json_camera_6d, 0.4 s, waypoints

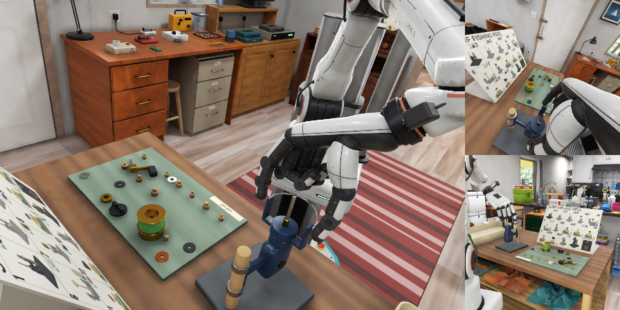R 91 85 508, -34 89 31, -68 -46 57, 63, tips 21 8 177, 22 124 178, 9 62 105, -14 57 93, -30 56 84. Base. Camera 520, 15 -83 -53
{"arm": {"position": [0.091, 0.085, 0.508], "rotation": [-0.652, 0.012, -0.759, -0.676, -0.464, 0.573], "gripper": 0.063, "thumb": [0.021, 0.008, 0.177], "index": [0.022, 0.124, 0.178], "middle": [0.009, 0.062, 0.105], "ring": [-0.014, 0.057, 0.093], "little": [-0.030, 0.056, 0.084]}, "base": [0.000, 0.000, 0.000]}

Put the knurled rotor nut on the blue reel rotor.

{"arm": {"position": [0.103, 0.017, 0.464], "rotation": [-0.652, 0.012, -0.758, -0.675, -0.464, 0.574], "gripper": 0.063, "thumb": [0.021, 0.009, 0.177], "index": [0.022, 0.124, 0.178], "middle": [0.009, 0.062, 0.105], "ring": [-0.014, 0.057, 0.093], "little": [-0.030, 0.055, 0.084]}, "base": [0.000, 0.000, 0.000]}
